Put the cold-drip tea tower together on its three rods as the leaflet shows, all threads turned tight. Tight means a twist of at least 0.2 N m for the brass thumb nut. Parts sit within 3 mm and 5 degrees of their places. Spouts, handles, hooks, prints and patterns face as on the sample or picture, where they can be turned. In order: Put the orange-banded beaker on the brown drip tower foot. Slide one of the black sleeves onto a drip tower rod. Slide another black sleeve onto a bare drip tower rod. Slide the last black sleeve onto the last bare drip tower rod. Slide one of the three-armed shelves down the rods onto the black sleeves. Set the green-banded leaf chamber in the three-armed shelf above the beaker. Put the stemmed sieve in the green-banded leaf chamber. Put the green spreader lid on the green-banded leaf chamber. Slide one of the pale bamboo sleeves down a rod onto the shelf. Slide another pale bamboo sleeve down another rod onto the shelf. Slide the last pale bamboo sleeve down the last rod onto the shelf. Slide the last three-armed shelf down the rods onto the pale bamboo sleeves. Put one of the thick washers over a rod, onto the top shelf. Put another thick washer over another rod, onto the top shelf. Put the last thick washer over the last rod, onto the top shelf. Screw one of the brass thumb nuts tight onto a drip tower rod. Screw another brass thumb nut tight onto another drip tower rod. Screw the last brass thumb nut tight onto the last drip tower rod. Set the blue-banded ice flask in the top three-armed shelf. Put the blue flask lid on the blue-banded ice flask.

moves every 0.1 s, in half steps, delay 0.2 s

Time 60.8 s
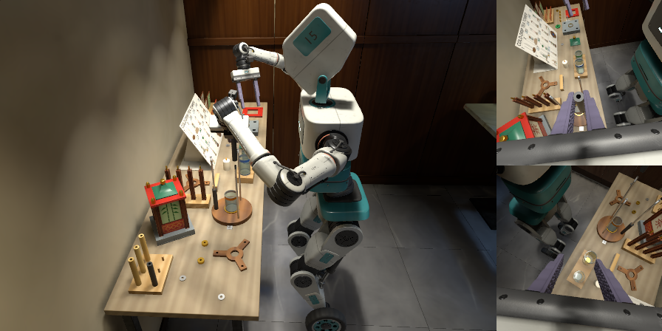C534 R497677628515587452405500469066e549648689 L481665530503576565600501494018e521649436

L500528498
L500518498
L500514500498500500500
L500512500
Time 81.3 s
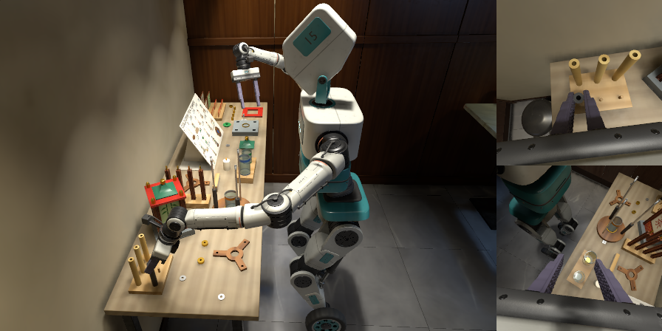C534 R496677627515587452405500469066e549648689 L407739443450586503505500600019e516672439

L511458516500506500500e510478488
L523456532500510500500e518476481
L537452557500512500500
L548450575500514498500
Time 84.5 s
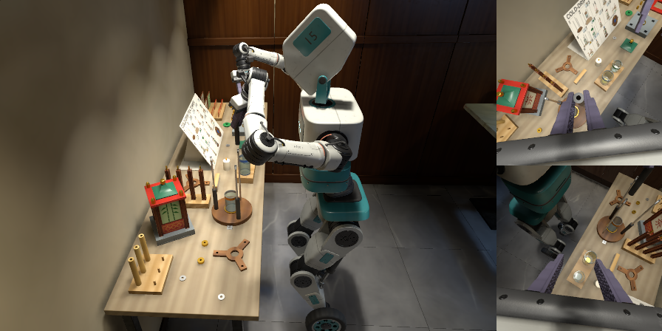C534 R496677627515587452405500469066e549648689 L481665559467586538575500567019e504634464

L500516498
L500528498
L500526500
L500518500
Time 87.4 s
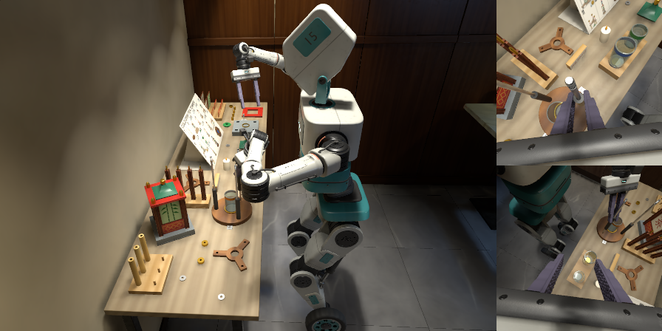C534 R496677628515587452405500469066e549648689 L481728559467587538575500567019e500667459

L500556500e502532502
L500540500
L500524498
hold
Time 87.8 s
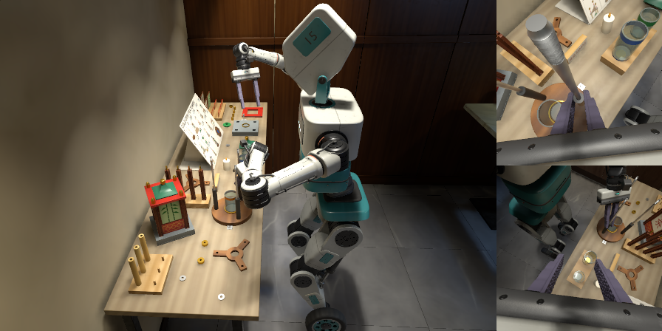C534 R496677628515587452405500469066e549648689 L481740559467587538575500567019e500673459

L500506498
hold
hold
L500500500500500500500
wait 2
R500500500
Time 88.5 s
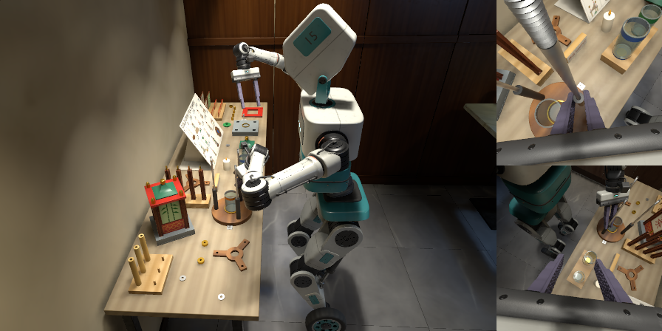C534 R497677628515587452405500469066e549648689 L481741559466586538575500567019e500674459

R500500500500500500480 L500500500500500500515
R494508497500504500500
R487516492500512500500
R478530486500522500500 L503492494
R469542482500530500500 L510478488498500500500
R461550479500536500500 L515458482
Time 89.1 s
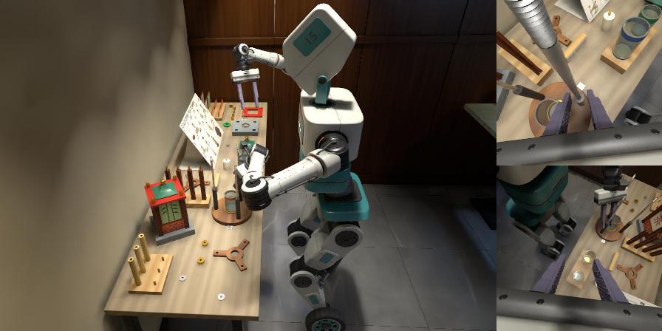C534 R495679626513587452403500475046e549649689 L481740559466586538575500567034e501673458

R459552479500538500500 L518442481
R459552477500538502500 L513422484
R459552477500538502500e506508503 L506406491e504440490
R459552479500538500500 L503398496e503436494
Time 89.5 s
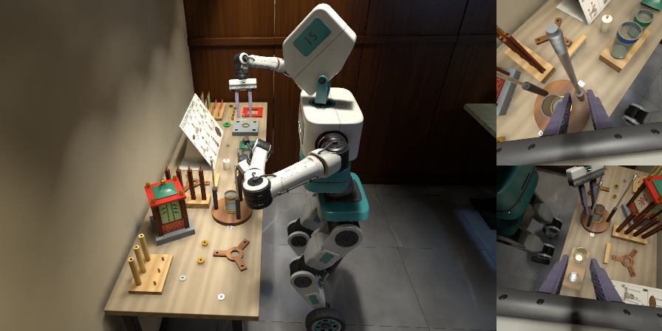C534 R486690622500587450400501502046e550652690 L485730555466587537575500567034e502666455

R459552479500538500500 L501396494e507438495
R459554479500538502500 L501396482e517442485
R459552479500538502500 L501398470
R459552479500538500500 L502408454
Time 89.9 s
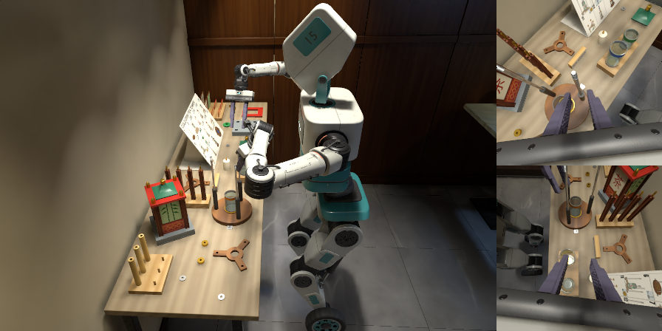C534 R477702617486587453405501531046e549653690 L485708553466587537575500567034e504653453

R459552479500538502500 L501418437
R461552479500538502500 L502434421
R461550479500538500500 L503446411
R459552481500538500500 L503462403
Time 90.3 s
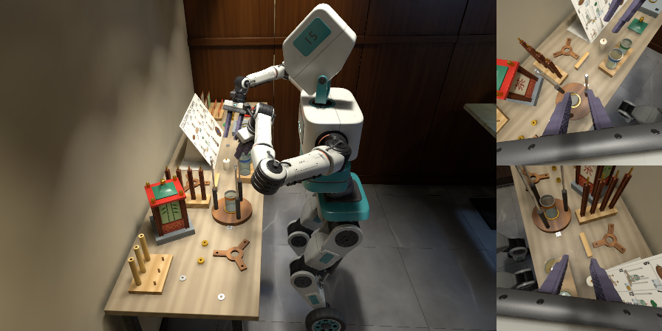C534 R468714612472587459417500556046e544654688 L486688542466586537575500567034e515647442

R459554481500540502500 L502474397
R461552481500540502500e452498473 L502484395
R461552479500538500500 L504486395
R459550481500538500500 L504486395
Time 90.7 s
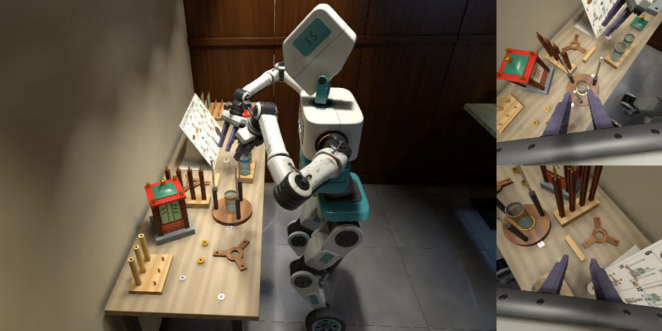C534 R459726607461587468437500578046e534655683 L487680520466586538575500567034e533652427

R460554483500540500500 L502486395
R463554481500540500500 L502486395
R461552481500538502500 L504486395
R461550481500538502500 L503488401
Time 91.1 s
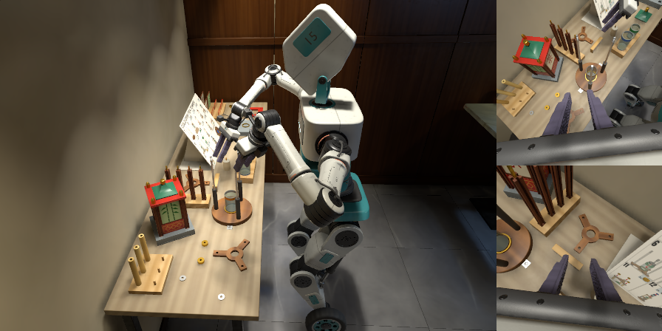C534 R450739602454587483465500594046e521658674 L488676494466586538575500567034e552658420

R463552481500538500500 L501490411
R466548484500536500500e455526443 L501504435
R470540487500530502500 L500518464
R479528490500522502500 L501518484
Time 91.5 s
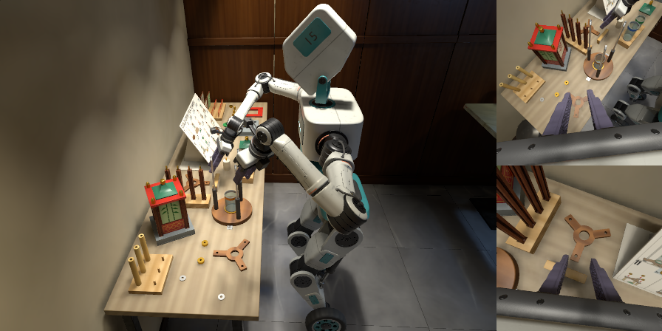C534 R442749599451587494489500599046e510664662 L488674476466586538575500567034e563661418

R489518494500514500500
R494506497
R498502500
hold
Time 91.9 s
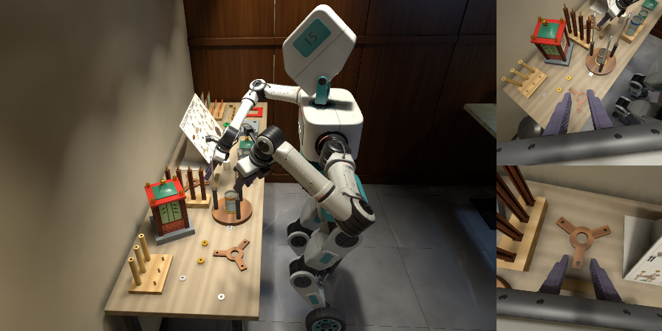C534 R438754597450587502504500600046e506668656 L488677473467587537575500567034e565661418

hold
R490516500500502500500
R482532501
R476542500500502500500
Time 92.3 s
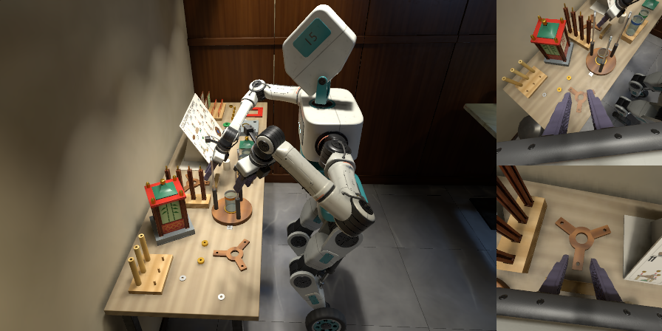C534 R438755597450587502504500600046e506668655 L488677473467587537575500567034e565661418

R476542500
R482530501
R490516500
hold
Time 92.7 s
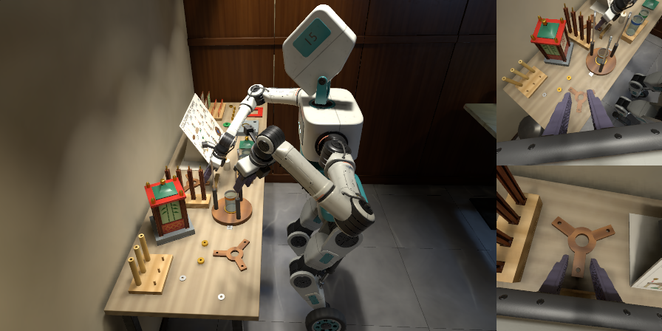C534 R433763597450587503505500600046e504674652 L488677473467587537575500567034e565661418

hold
R500500500500500500463
hold
hold
hold
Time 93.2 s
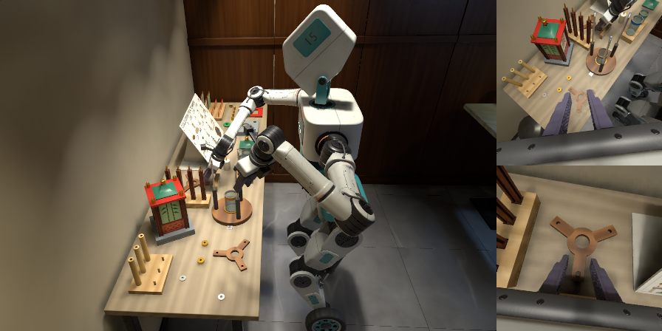C534 R432765597450587503505500600045e504674651 L488677473467587537575500567034e565661418

hold
hold
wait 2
R500482500500498500500
R500460500500494500500e504470513
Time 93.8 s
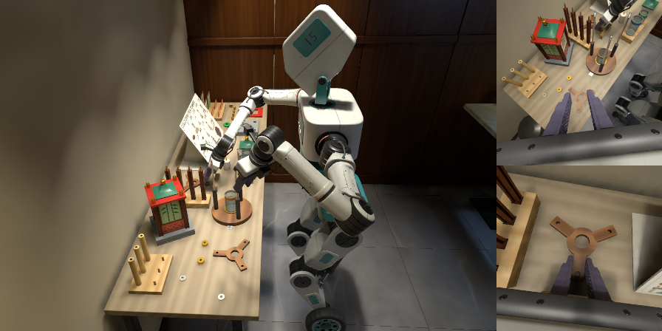C534 R432765597450587503505500600024e504674651 L488677473467587537575500567034e565661418

R500432500500488500500e507456519
R500412498500482500500e513448529 Le498498498
R500400498500480500500e517444531 Le494504499
R500398498500478500500e519448530
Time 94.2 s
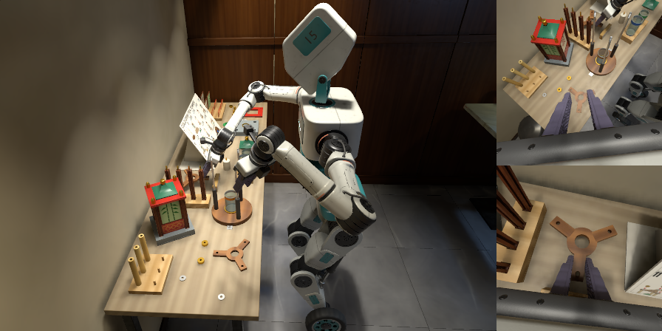C534 R432751597450587498497500600024e506666656 L488677473467587537575500567034e566661418

R500396498500478500500e520448526
R501398496500478500500e521450522
R501398496500478500500
R503398494500476500500
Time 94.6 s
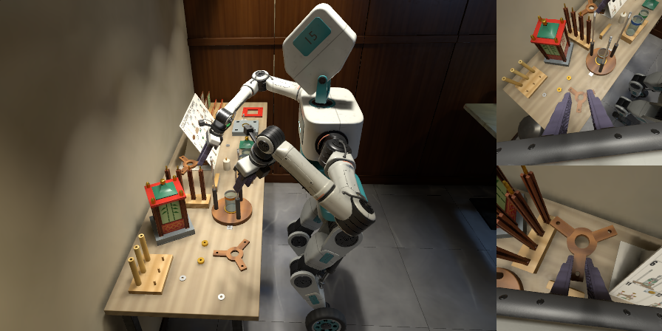C534 R432728596451586490480500598024e510654661 L488677473467587537575500567034e565661418

R510398488500476500500
R518400481500474500500
R529406471500472500500
R539414462500472500500
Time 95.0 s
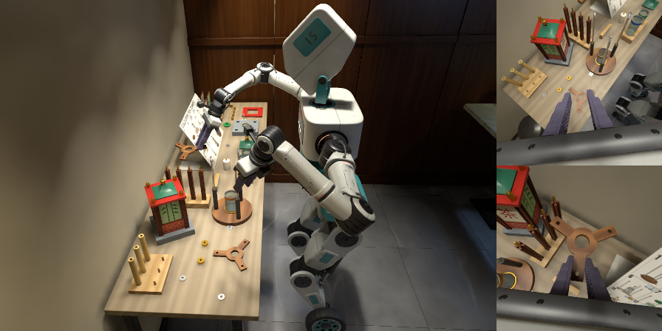C534 R435706594453586481462500593024e514646664 L488677473467587537575500567034e565661418

R551424452500474500500e509464495
R559434443500474498500
R566448436500474498500
R569460433500474500500
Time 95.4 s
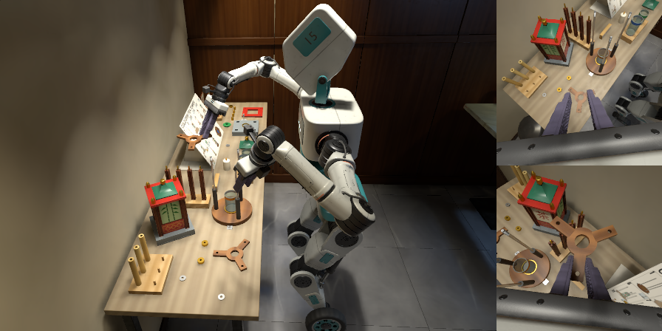C534 R445689584458586472444500583024e516639664 L488677473467587537575500567034e565661418

R573468432500476500500
R575472430500476500500
R575474430498478500500
R573476430498478498500
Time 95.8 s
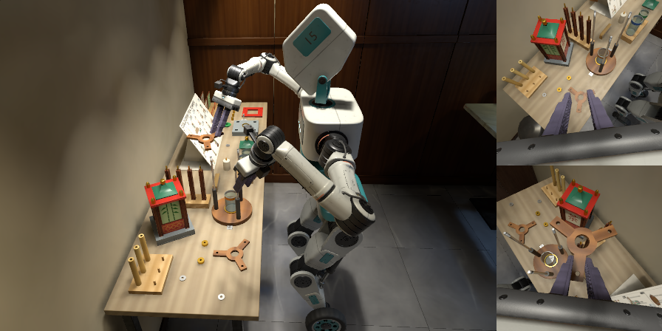C534 R461681569464587465429499571024e515635660 L488677473467587537575500567034e565661418

R566480436500480498500e493476472
R556486447500482500500
R539500464498486500500
R522514481498488500500
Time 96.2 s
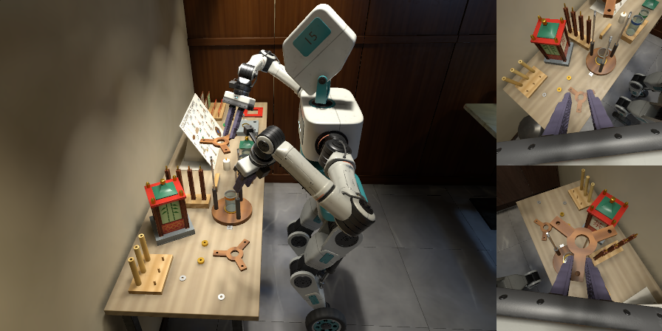C534 R476677555470587460420500560024e514630654 L488677473467587537575500567034e565661418

R507516493
hold
hold
hold
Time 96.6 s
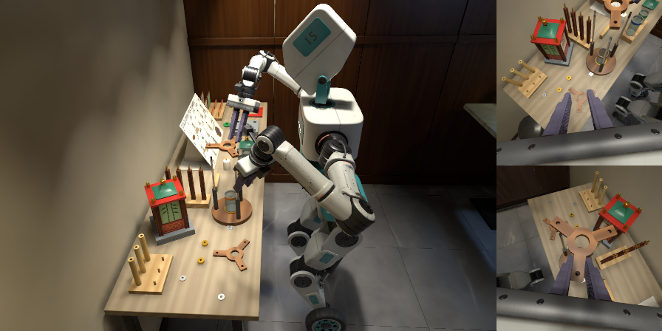C534 R479679552473587458417500555024e513631654 L488677473467587537575500567034e565661418

R500512500
R502524500500498500500
R502530502
R502530502
R502528500
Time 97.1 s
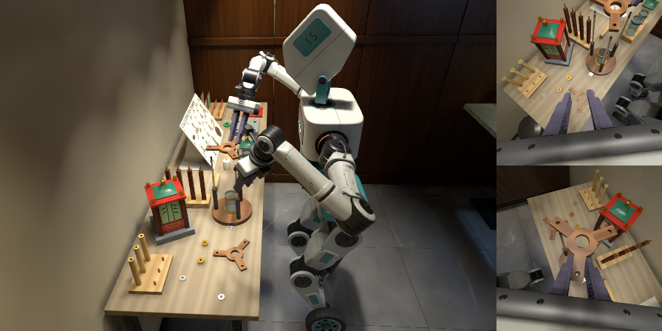C534 R479683552473587458416500554024e512633654 L488677473467587537575500567034e565661418

R500524500
R500518502
R500514500
R500514500
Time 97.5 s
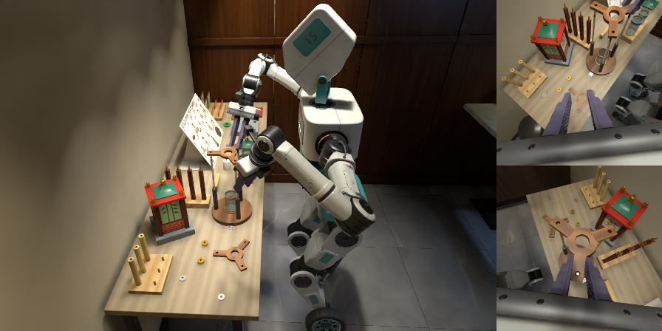C534 R479688553473587458416500554024e511636655 L488677473467587537575500567034e565661418

R500516500
hold
hold
hold
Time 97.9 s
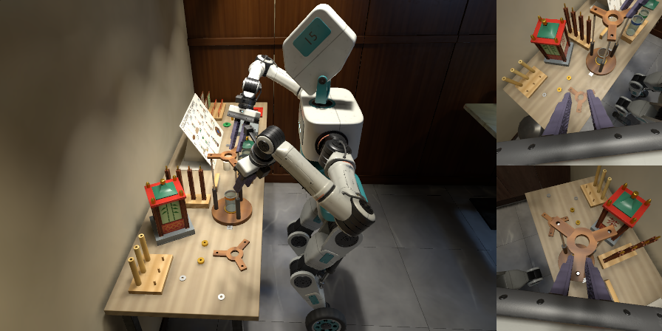C534 R479692553473587458416500554024e511637655 L488677473467587537575500567034e565661418

R500514500
R500530500
R500540500
R500542500e496512501
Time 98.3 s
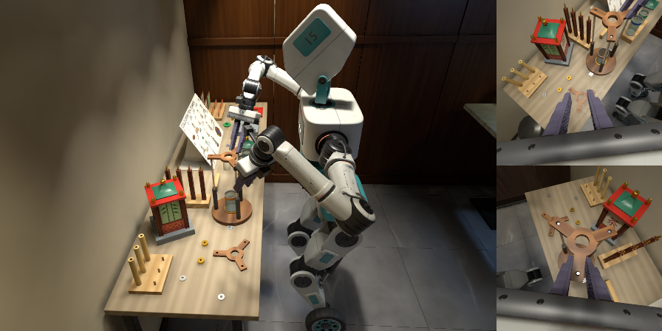C534 R479694553473587458416500554024e510638655 L488677473467587537575500567034e565661418

R500542500
R502538500
R502538500
R500538500
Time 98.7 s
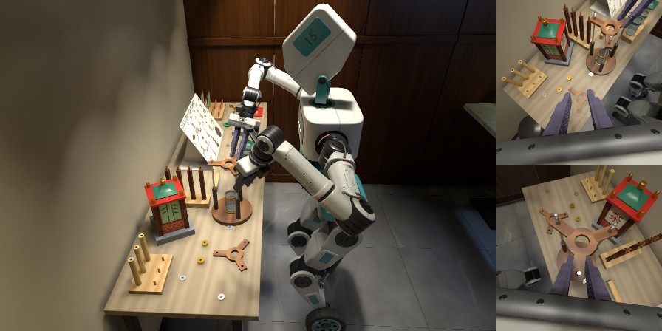C534 R479703553473587458416500554024e509641655 L488677473467587537575500567034e565661418

R500540500
R500540500
R500540500
R500538500
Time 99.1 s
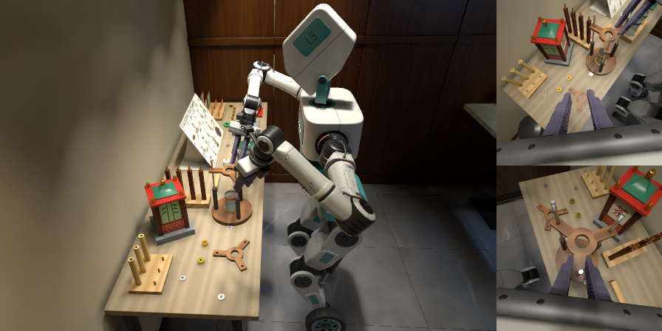C534 R479711553473587458416500554024e508646655 L488677473467587537575500567034e565661418

R500540500
R500540500e495514495
R500538500
R500538500
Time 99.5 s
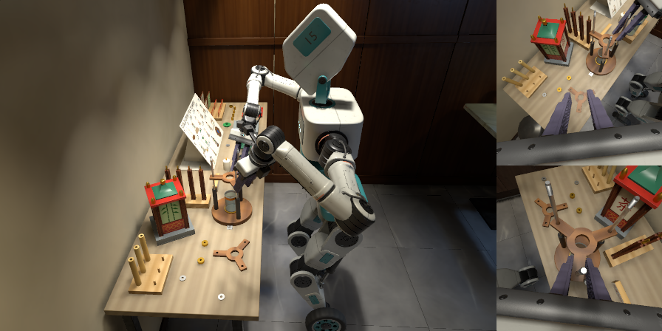C534 R479720553473587458416500554024e507650655 L488677473467587537575500567034e565661418

R500540500
R500538500
R502528500
R500518500
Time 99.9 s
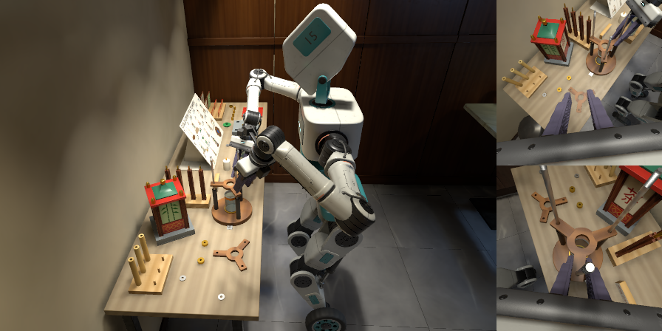C534 R479729553473587458416500554024e505655654 L488677473467587537575500567034e565661418

R500508500
hold
hold
hold
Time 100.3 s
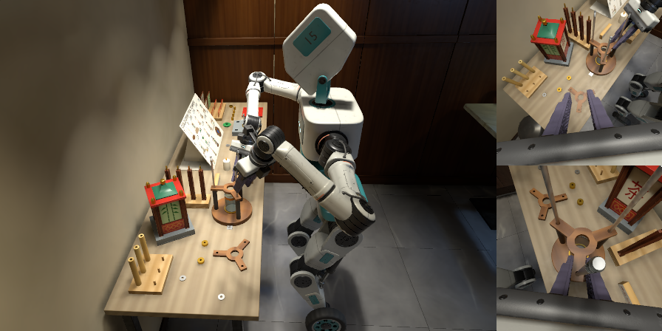C534 R479732553473587458416500554024e505656654 L488677473467587537575500567034e565661418

hold
R500500500500500500515
hold
hold
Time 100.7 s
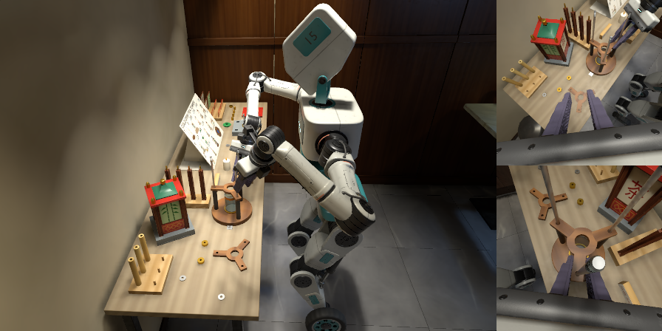C534 R479732553473586458416500554024e505656654 L488677473467587537575500567034e565661418

hold
hold
hold
R504492503
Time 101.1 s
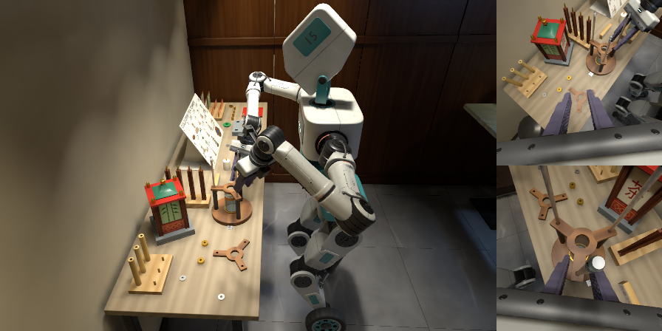C534 R479732553473587458416500554039e505656654 L488677473467587537575500567034e565661418

R507480509
R511462520
R518446527502502498500e522458526
R524434539505504497500
R526426551507506495500
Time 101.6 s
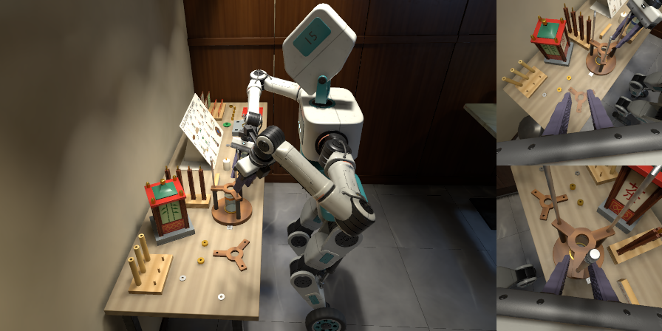C534 R481726556473587458416500555039e508651658 L488677473467587537575500567034e565661418

R527430566507508495500
R527442578509510495500
R523462589509510493500
R519486599510510492500
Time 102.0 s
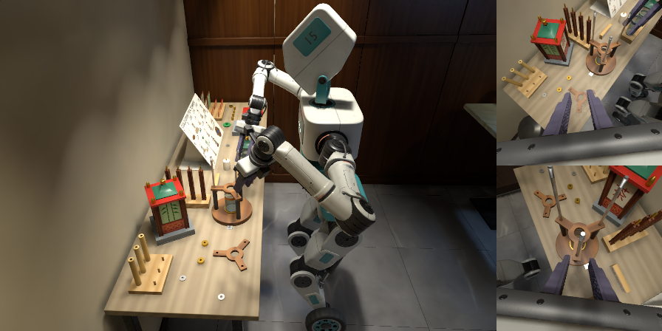C534 R487711568473589463419500559039e519643668 L488677473467587537575500567034e565661418

R515510602510510492500e569514559
R509530601507510493500
R506542596507510493534
R504550594507508493500
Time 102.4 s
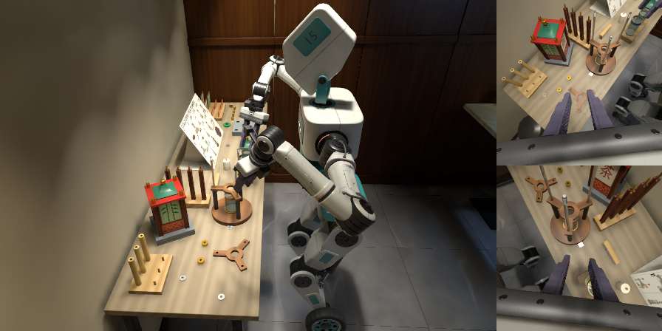C534 R490709589475592471424500565039e534647682 L488677473467587537575500567034e565661418

R502554592507506495500
R500556591507508495500
R500556591507508495500
R501554589507508495500
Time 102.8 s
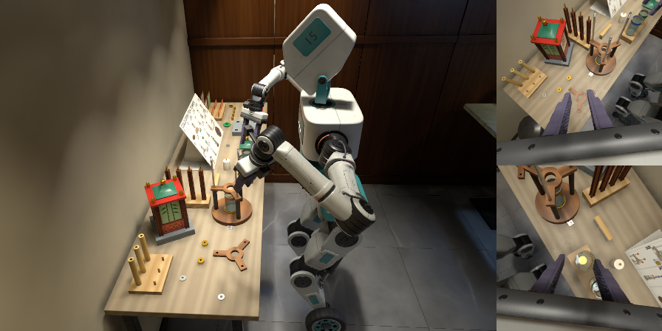C534 R491720610477594476428500569073e549656690 L488677473467587537575500567034e565661418

R502548582505508495500
R500540569505506497500
R501530551505504497500
R501520531
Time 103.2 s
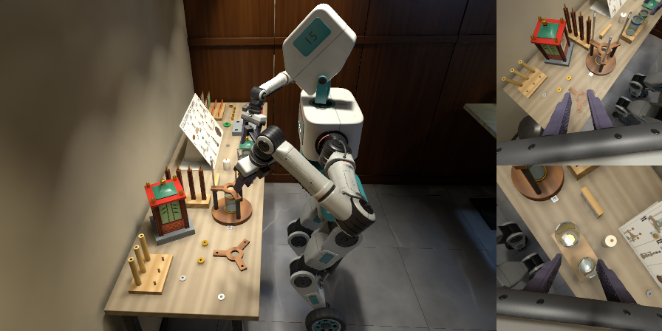C534 R491731628480596481432500573073e560661693 L488677473467587537575500567034e565661418

R499510516
hold
hold
hold
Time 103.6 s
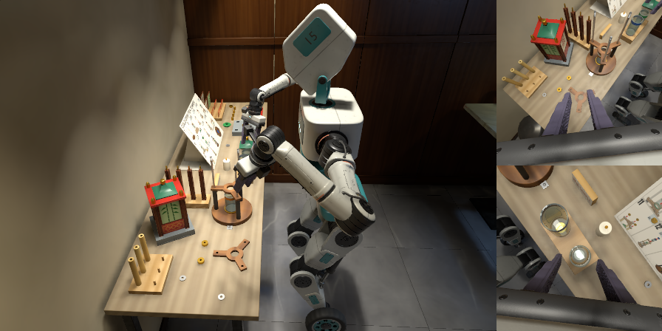C534 R491735635481597482433500574073e563662693 L488677473467587537575500567034e565661418

hold
R496512497500502500500
R493528493
R491540492
R491544492e475498494
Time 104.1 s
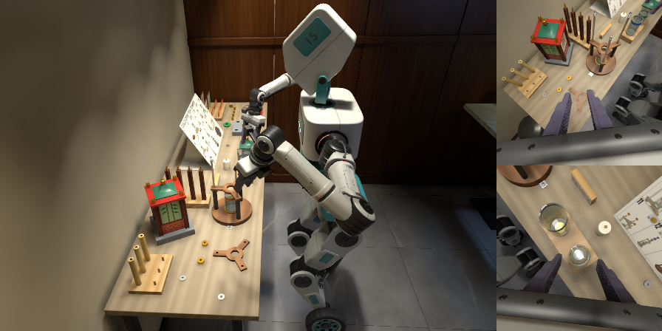C534 R491737634480597483433500575073e561662693 L488677473467587537575500567034e565661418

R493540493e477498494
R495534493500500500500e482502497
R497522495e488504498
R496510499e494502499
